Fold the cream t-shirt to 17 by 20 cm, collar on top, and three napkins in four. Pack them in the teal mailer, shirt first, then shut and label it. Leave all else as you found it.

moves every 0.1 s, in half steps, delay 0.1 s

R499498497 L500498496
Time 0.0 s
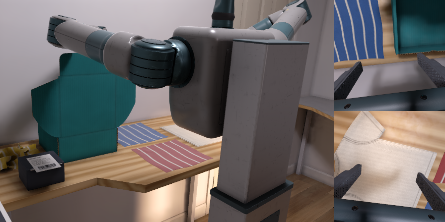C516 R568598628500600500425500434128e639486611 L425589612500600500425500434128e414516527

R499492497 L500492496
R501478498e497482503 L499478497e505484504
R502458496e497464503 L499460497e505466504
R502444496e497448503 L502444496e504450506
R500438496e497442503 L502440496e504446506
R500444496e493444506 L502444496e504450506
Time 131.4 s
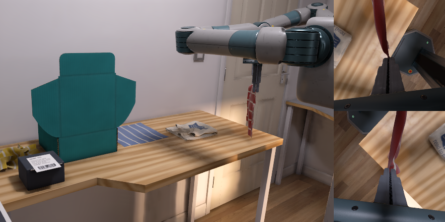C516 R617574656503599488404506526002e694482685 L603574607507600501596494473003e522519574

R547508458499546493500 L475508491501544494500
R549510454499546493500 L477508492501546494500
R548510451499546493500e521492496 L478510495499546493500
R548510447499544493500 L480510495499546493500
R545510448499544493500 L484512497499544493500
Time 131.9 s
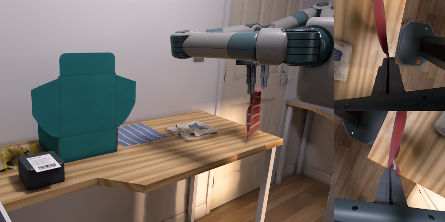C516 R627576648503599487418510556002e700482685 L598576605511599498583490445003e517523568

R538508454499536493500 L487510499501538494500
R530506463499528493500 L491506500500528496500
R518502475500518496500 L495504498499518497500
hold
hold
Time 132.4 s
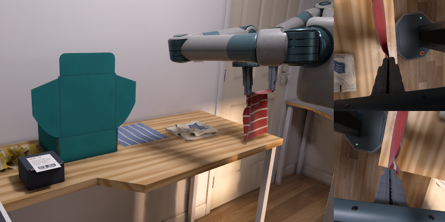C516 R634578640504599485434514574002e703480684 L596578606514599494566486426003e516526565

hold
hold
L501498498
hold
hold
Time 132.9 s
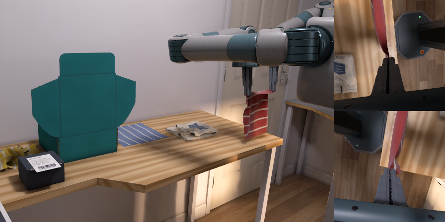C516 R634578639504599485435514575002e703480684 L595578606514599494565486425003e516527565

hold
hold
hold
hold
hold
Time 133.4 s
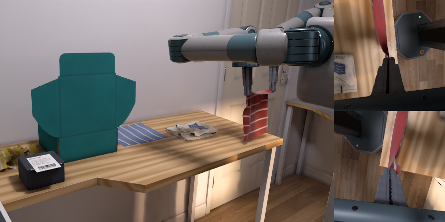C516 R634578639504599485435514575002e703480684 L596578606514599494565486425003e516527565

hold
hold
hold
hold
hold
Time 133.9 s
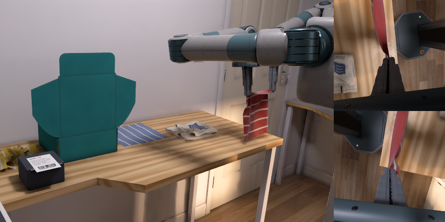C516 R634578639504599485435514575002e703480684 L596578606514599494565486425003e516527565

hold
hold
hold
hold
hold
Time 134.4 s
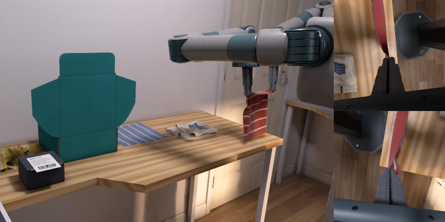C516 R634578639504599485435514575002e703480684 L596578606514599494565486425003e516527565

hold
hold
hold
hold
hold
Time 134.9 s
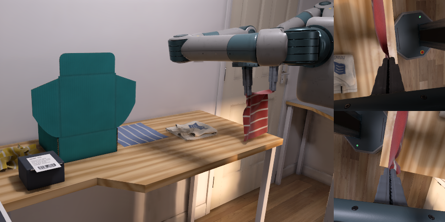C516 R634578639504599485435514575002e703480684 L596578606514599494565486425003e516527565

hold
hold
R497514501 L496514500502500501500
R493530506502500501500 L491528505504500502500
R484546517503500503500e479522508 L483544514504500502500
R475552526505500504500e475528511 L473550525505500502500
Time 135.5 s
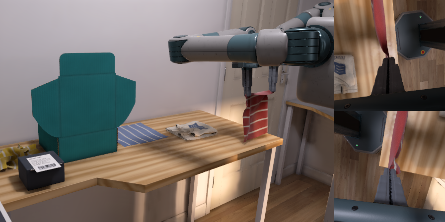C516 R634580640504599485435513575002e702482684 L595580606514599494565487425003e516528565

R468550536505500504500e474528510 L467550535505500504500
R462546540505500504500e476542514 L462548540506500505500
R461546544506500505500e478556514 L459548543506500505500
R462548542506500505500 L460548541506500505500
R464552541506500505500 L462552540506500505500
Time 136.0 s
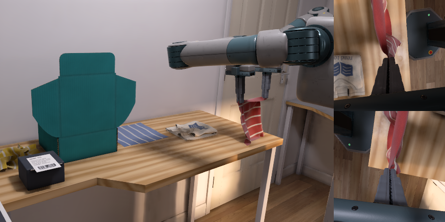C516 R628590647501599488435510575002e697488687 L589590613511599497565490425003e515533563

R465554539506500505500 L463554538506500505500
R466554537506500505500 L466556537506500505500
R467556535506500505500 L467556535506500505500
R467556535506500505500 L467558535506500505500
R468558536506500505500 L467558534506500505500
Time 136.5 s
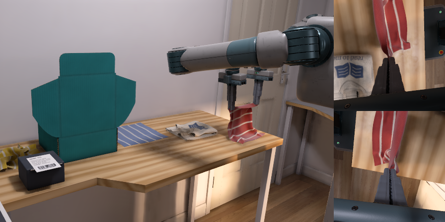C516 R620601655498600492434505575002e693497689 L581601622508600501566495425003e516539561

R469560534506500505500 L468560532
R470558533e472534503 L470558533505500504500
R475550526e475528502 L475550526
R483538519503500503500e476522500 L481538518504500502500
R490522509e487514501 L489522510
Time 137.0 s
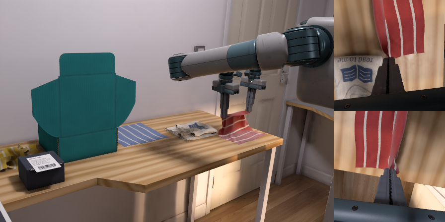C516 R614613663496600495434501575002e687504689 L575613629506600503566499425003e517544561

hold
hold
L499498497502500501500
L499498497
hold
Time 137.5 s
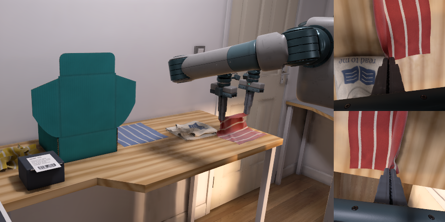C516 R613616664494600495434500575002e686506689 L574616630506600504566500425003e517546561

R505498494 L505498494
R513498486 L514500484
R524502476 L525502474
R533504466e525528502 L533504465
R538510460501500498500e529536504 L539508461e504510500
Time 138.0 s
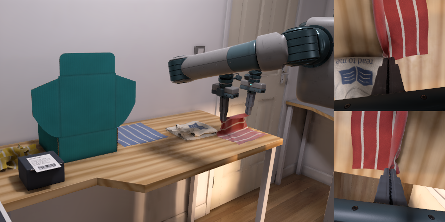C516 R615617662494600495434500575002e687506690 L576617628505600505566500425003e517546560

R540514459 L540514459
R539518461 L540520459
R538524460 L538526458
R537528462 L537530462498500499500
R534534463 L534532463
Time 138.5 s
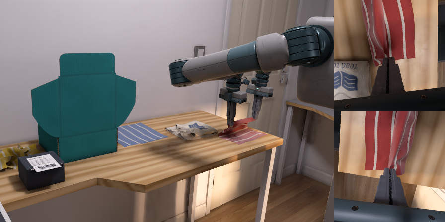C516 R623620654495600496434500575002e693512690 L584621620505600505566500425003e518550559

R533538466 L533538466
R529542469 L529542469
R525546474 L526546472499500502500
R521550477e508554497 L521550477
R516548483e511556496 L517548481
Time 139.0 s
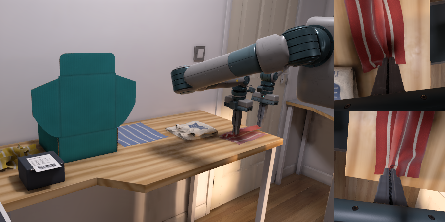C516 R629629649495600496434500575002e695519690 L590629615505600504566500425003e521556559

R510540487 L512540488
R506528492502500501507 L508528492500500500507
R504514491 L506516492
R506506492500500500508 L504506491500500500512
R508502488 L507500490
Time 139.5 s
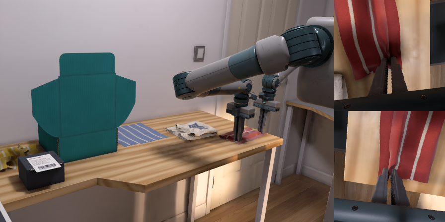C516 R631636647495600496434500575016e696527689 L592636613505600504566500425017e523561558

R508500488500500500508 L508500488502500501508
R508500488 L508500488
R510498487 L510500487
R514498482 L513498482
R519498478 L519498478
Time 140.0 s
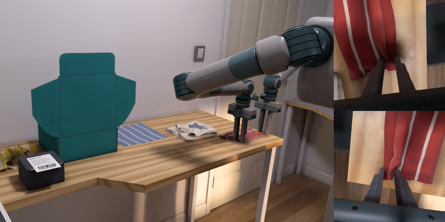C516 R632636645495600496434500575024e697528689 L594636611504600504566501425025e523562558

R521498472 L521498472
R522498470 L524500471
R525498469 L525500469
R522494470 L522496470
R520488474 L520486474
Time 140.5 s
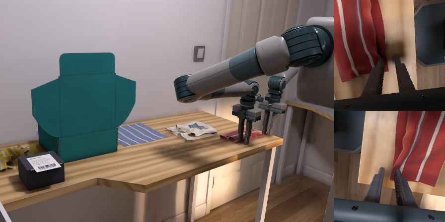C516 R637636640495600496434500575024e699530689 L598636606504600504566501425025e524564557

R515470481e505482502 L515470481
R510448487 L510448487
R499428497 L499428497
R490416509 L490416509
R485426513 L485426513
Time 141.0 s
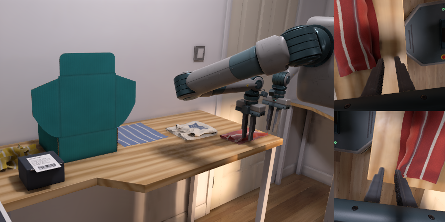C516 R639628637495600496434500575024e701526689 L600628603504600505566501425025e524562559

R490450509 L490450509
hold
L498492499
hold
hold
